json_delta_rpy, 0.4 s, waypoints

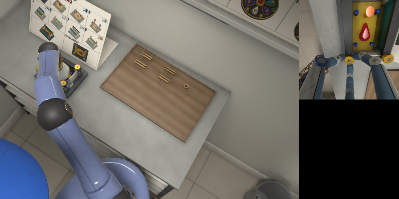R 358 491 937, 1 0 -100, 85 -53 0, 23, tips 0 -20 146, 20 7 146, -14 11 146. Base. Camera 36 -65 2079, 38 16 -91, 53 -84 7

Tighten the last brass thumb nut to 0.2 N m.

{"arm": {"position": {"x": 0.8, "y": -1.4, "z": 15.2}, "rotation": {"roll": -0.2, "pitch": 0.0, "yaw": -0.1}, "grip": 0.27, "thumb": {"thumb_x": 0.0, "thumb_y": -9.9, "thumb_z": -0.6}, "index": {"index_x": 7.1, "index_y": 7.4, "index_z": -0.4}, "middle": {"middle_x": -10.4, "middle_y": 4.4, "middle_z": 0.4}}}
